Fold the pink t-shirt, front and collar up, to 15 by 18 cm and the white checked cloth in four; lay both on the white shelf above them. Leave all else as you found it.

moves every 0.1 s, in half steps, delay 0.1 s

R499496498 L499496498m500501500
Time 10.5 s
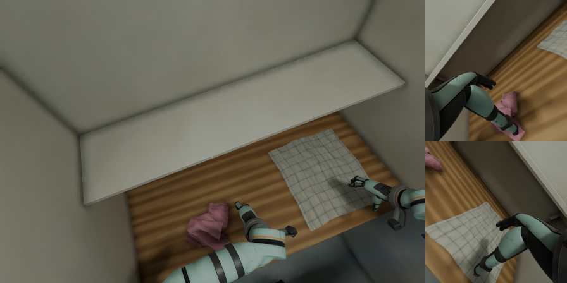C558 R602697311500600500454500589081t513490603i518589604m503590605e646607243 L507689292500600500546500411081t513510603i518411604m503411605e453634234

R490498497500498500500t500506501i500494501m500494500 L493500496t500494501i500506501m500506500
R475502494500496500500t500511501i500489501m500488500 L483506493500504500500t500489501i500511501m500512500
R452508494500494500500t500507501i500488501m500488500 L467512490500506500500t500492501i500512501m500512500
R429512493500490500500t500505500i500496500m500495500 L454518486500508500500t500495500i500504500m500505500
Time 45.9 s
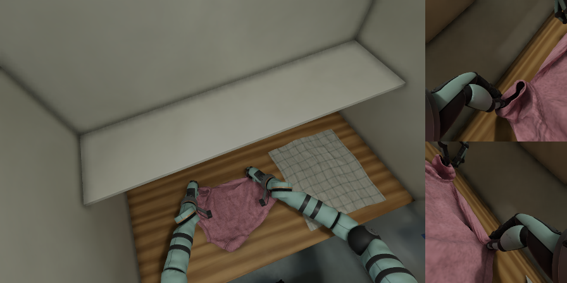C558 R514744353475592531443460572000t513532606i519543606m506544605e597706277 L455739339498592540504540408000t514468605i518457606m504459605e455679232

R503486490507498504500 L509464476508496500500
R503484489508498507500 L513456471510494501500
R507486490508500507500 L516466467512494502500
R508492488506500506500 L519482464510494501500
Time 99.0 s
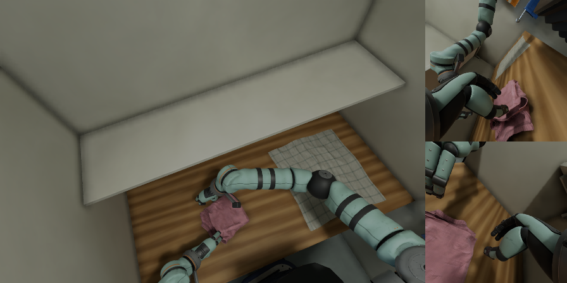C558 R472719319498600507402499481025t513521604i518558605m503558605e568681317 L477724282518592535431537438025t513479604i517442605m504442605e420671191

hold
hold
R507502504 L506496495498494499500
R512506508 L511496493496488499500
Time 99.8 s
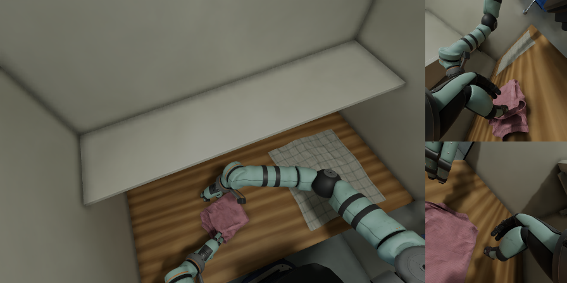C558 R477722323497600509402498480025t513521604i518558605m503558605e574684318 L480723279515594532443534426025t513479604i517442605m504442605e422678187

R536518532 L530494492491470495500
R538518534502498501500 L534496492491472495500
R538518539503496503500 L538496493490474497500
R540516539503496503500 L539496495492478500500
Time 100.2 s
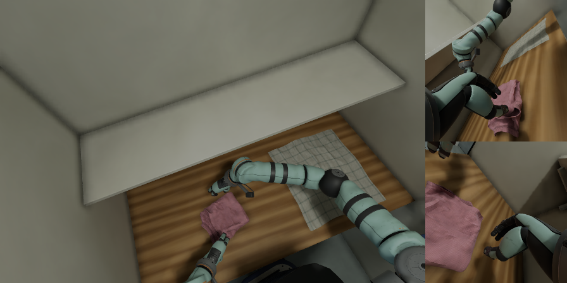C558 R484727331496599511402498478025t513521604i518558605m503558605e581687319 L486723278511595529462531413025t513479604i517442605m504442605e428693187

R536512532504498501500 L538498499494484500500e555586517
R529508528504498501500 L539498501495490503500e625644500
R526506525501498502500 L533498502495490503500e707672494
R528506523501498502500 L530498499493490502500e763644503
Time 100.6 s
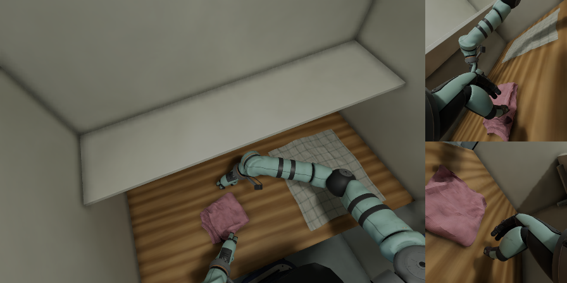C558 R492730339493599513403497476025t513521604i518558605m503558605e586688319 L495722278508597525473526407025t513479604i517442605m504442605e455721188

R538510534503498503500 L542502498491488503500e775586523
R545512545503498503500 L558504503490486505500e681532530
R538510539501496502500 L553502506490488505500e568506523
R523506526 L533500502495492503500e516500515
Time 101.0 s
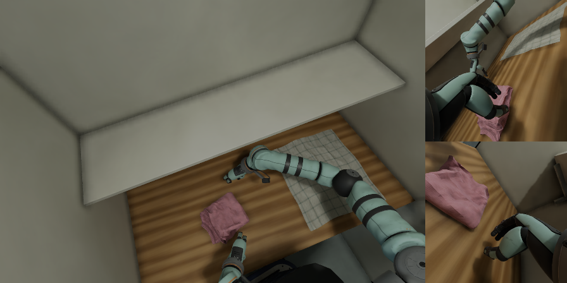C558 R500733347491599514404495474025t513521604i518558605m503558605e592689319 L504723278504598519481520404025t513479604i517442605m504442605e494732193

R509502511 L515498498498496501500e502500507
Le499500504
hold
L501498498
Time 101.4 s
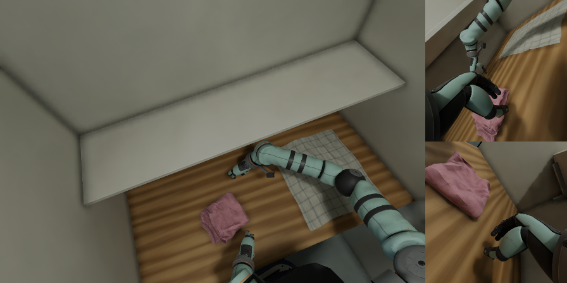C558 R502734349491599514404495473025t513521604i518558605m503558605e592689319 L507724278503598517484517403025t513479604i517442605m504442605e495732193

hold
hold
hold
R499496498 L499498498
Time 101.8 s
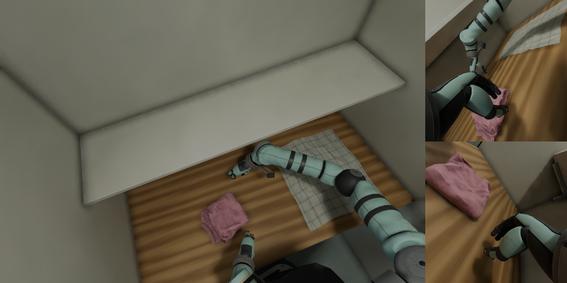C558 R502734349491599514404495473025t513521604i518558605m503558605e592689319 L507724278503599517484517403025t513479604i517442605m504442605e495732193

R499496498 L499498498
hold
hold
R501498498 B501497496
B502487483
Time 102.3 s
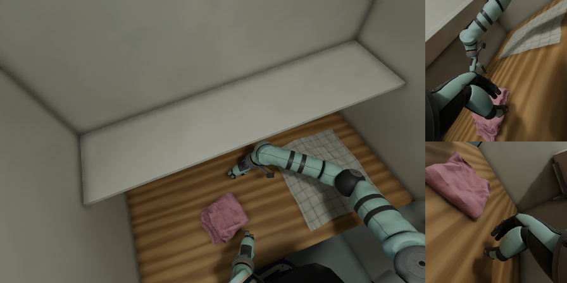C558 R502734349491599514404495473025t513521604i518558605m503558605e593689320 L507724278503598517483517403025t513479604i517442605m504442605e495732194

B504473465
B506463453
R515500506500500502500 B506460449
B505464455
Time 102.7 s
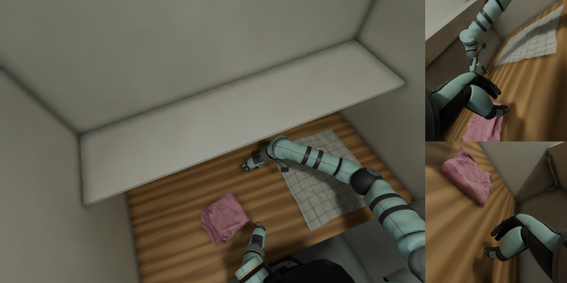C558 R528734362493599515401495485025t513521604i518558605m503558605e619689321 L525724291505598517473517405025t513479604i517442605m504442605e505732210

L495496493 B504476469
B502491487
hold
hold
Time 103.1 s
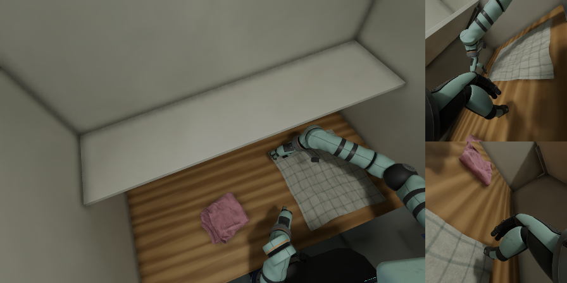C558 R547734368493599516400494492025t513521604i518558605m503558605e629689322 L539724298505599516465517408025t513479604i517442605m504442605e509732216

hold
L512498503500500500500
hold
hold
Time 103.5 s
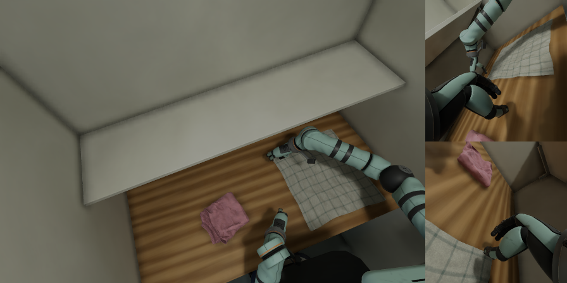C558 R546734368494599516400495492025t513521604i518558605m503558605e629689321 L537724297506598516466518408025t513479604i517442605m504442605e509732216

hold
hold
hold
R500498500 L510498499500504500500e491500509
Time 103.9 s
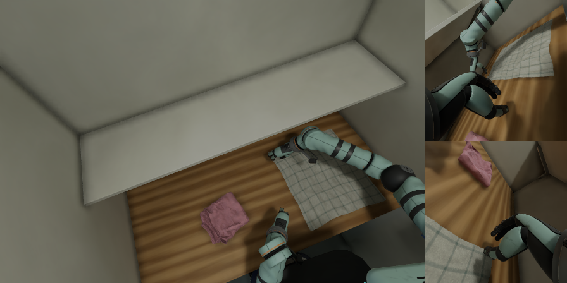C558 R546734368494599516400495492025t513521604i518558605m503558605e629689321 L537724297506598517466518408025t513479604i517442605m504442605e509732216

R500498504 L522500500498510502500e482500520
R497498508500498500500 L532504501496516504500e475498532
R497500512 L540508502496522504500e468496541
R495500514500498498500 L544510503496524502500e463494544
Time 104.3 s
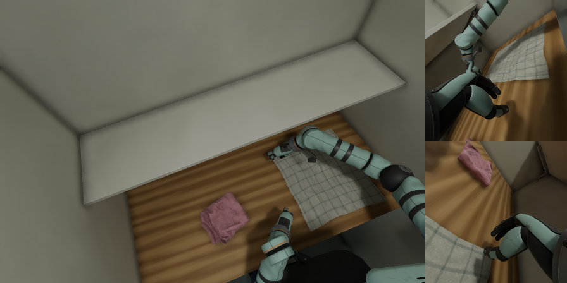C558 R545734370494599515401495491025t513521604i518558605m503558605e627689322 L543725298506599514457515411025t513479604i517442605m504442605e504731222

R495502514 L544512501494524501500e463492548
R494502515500498500500 L544514499494524503500e465490549
R496504516500498500500 L544516499496526504500e467486549
R494504515 L544518501496526502500e471484549
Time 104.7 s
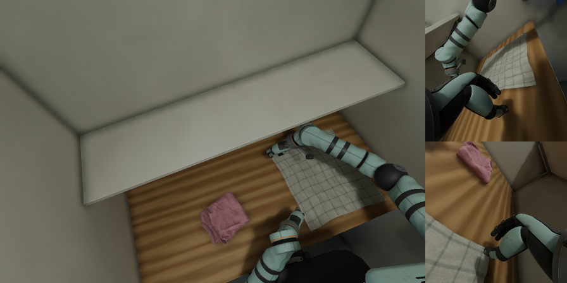C558 R544736373494599515401496489025t513521604i518558605m503558605e622688322 L553728298505600509441510420025t513479604i517442605m504442605e497729233

R494506517500498500500 L544520499494524501500e483488544
R494508517 L547520497494524503500e489486545
R496508518500498498500 L549522497496524504500e489482549
R494510519502496498500 L549526497496524504500e493482548
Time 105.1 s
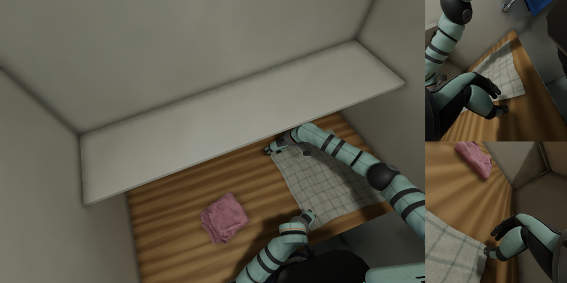C558 R543738378494599514401496488025t513521604i518558605m503558605e615686323 L563734298503600504426505433025t513479604i517442605m504442605e494726243

R494514521502496498500 L547530497496524504500e493480550
R497520514500496498500 L532534497496518502500e492484533
R498524504 L516538498498512502500
R498520500 L506532497
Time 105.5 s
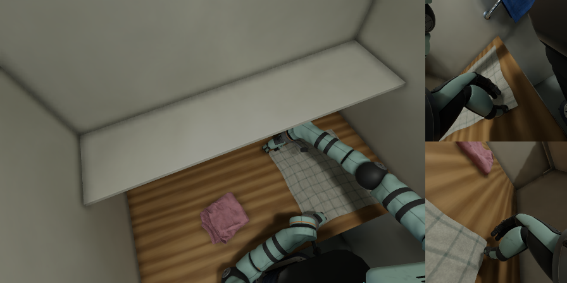C558 R542744382495599514401497485025t513521604i518558605m503558605e604683322 L572743298500600500416500445025t513479604i517442605m504442605e493723250

R500514496502500500500 L502522496
R501506494 L500510496
L500500498500502500500
hold
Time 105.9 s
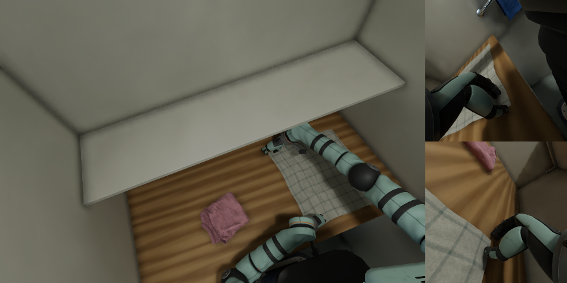C558 R542746382494599515401497485025t513521604i518558605m503558605e601683321 L572746297500600500416500446025t513479604i517442605m504442605e493723249

hold
L500498498
hold
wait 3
R505496494
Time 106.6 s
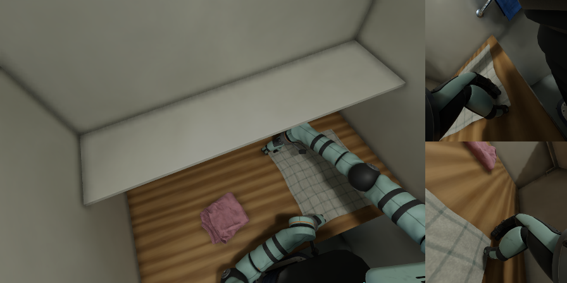C558 R542746382495599515401497485025t513521604i518558605m503558605e601683321 L572746297500600500416500446025t513479604i517442605m504442605e493723249

R507496491 L500498498
R507496489
R507496489 L502498498
hold
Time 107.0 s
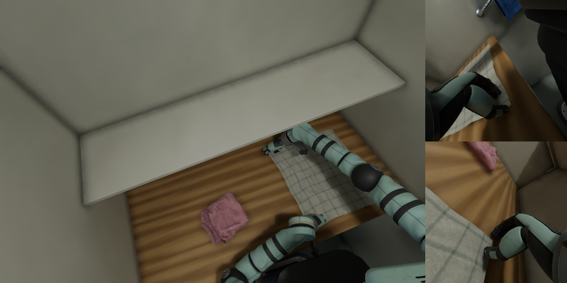C558 R543746381495599515401497485025t513521604i518558605m503558605e606686321 L572746297500600500416500446025t513479604i517442605m504442605e493723249

L500498498
hold
hold
R502496496
hold
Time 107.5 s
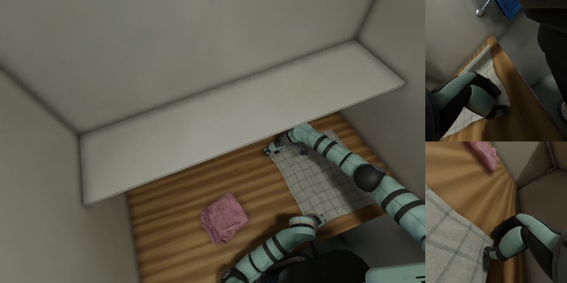C558 R543746381495599515401497485025t513521604i518558605m503558605e607686321 L572747297500600500416500446025t513479604i517442605m504442605e493723249

R500498496 L500498498
R500502498 L500500498
R500502498
R500502496 L500500498
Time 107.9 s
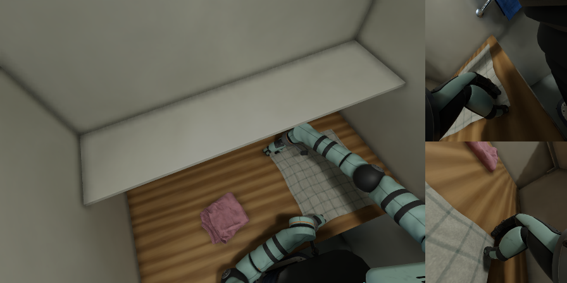C558 R543747381495599515401497485025t513520604i518558605m503558605e605686321 L572747297500600500416500446025t513479604i517442605m504442605e493723249

R500504496 L500500498
R500506498
R500504498 L498500500
hold
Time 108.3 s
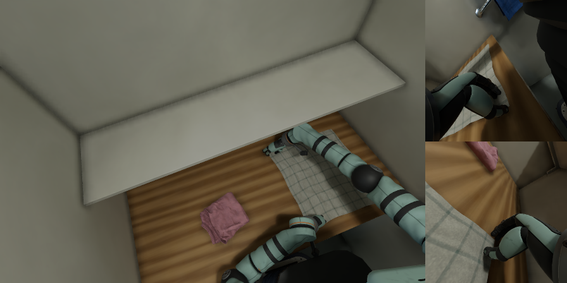C558 R543747381495599515401497485025t513520604i518558605m503558605e604685321 L572747297500600500416500446025t513479604i517442605m504442605e493723248

hold
Rt500501501 L500500500
hold
Li501499501m499500501
Rt499503500i500497500m500497500 Lt500497500i501501500m500502500
R500504496t500506500i500495500m500495500 Lt500495500i500504500m500504500
Ri500495500m500495500 Li500504500m500505500
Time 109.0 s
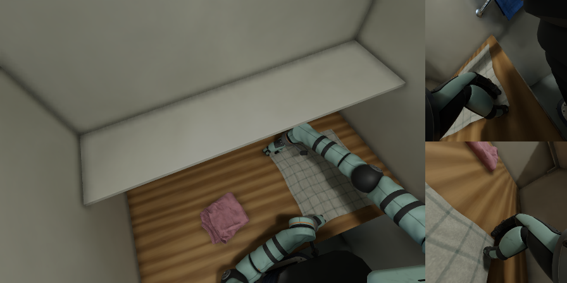C558 R543747381495599515401497485023t513521605i518556605m503556605e604685321 L572747297500600500416500446022t513478604i518443605m504443605e493723248

Rt500507499i500495500m500495500 Lt500496500i500504500
R502502496t500508499i500495500m500495500 Lt500496500i500504500m500505500
Ri500495500m500495500 Li500504500m500505500
R500502496t500506500i500494500m500495500 Lt499496500i500504500m500505500
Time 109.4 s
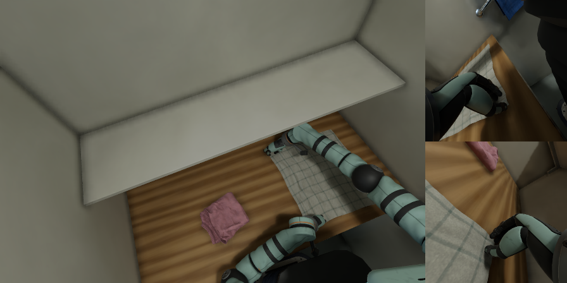C558 R543747381495599515401497485011t512526605i518550606m503550605e605685321 L572747297500600500416500446012t513473604i518448605m504449605e493724248

Rt500505500i500494500m500495500 Lt499496500i500504500m500505500
R502504496t500505500i500494500m500495500 Lt500496500i500504500m500505500
Rt500505500i500493499m500495500 Lt500495500i500504500m500505500
Rt500506500i500492498m500494500 Lt500495500i500505500m500505500
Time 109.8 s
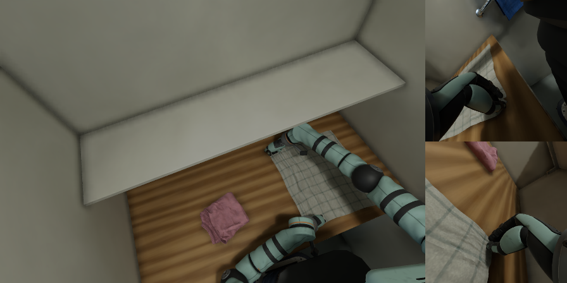C558 R543747381494599515401497485000t513533605i518544606m503543606e604685321 L572747297500600500416500446003t512469605i518453605m504454605e493723248

Rt500506500m500495500 Lt500494500i500505500m500505500
Rt500507499 Lt500496499i500506499m500506499
Rt501509497i499494498m500496498 Lt501498499i500507498m500501499
Rt503523490i497485493m501492495 Lt501493498i500503499m500502499
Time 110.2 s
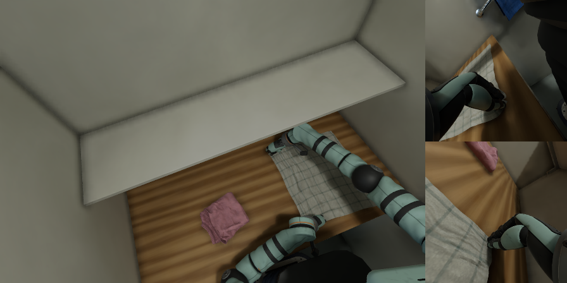C558 R543747381494599515401497485000t512535606i518541605m503540606e604685321 L572747297500600500416500446000t512470606i518456606m503457606e493723249

Rt505534481i496477487m502488492 Lt502480493i499510496m501506497
Rt506536478i495476485m502488492 L498500498t504468485i498517491m501511494
R502502498t506532480i496479487 Lt506461478i497522487m501514492
hold
